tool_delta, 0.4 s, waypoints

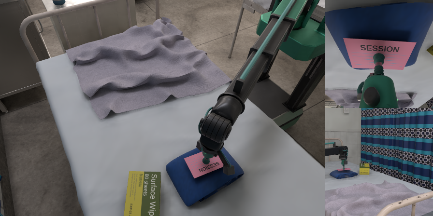R 144 712 369, 0 100 0, -77 0 -63, 0. Camera 1530, 0 76 65, 100 0 0

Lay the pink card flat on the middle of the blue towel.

R506504520500500500500
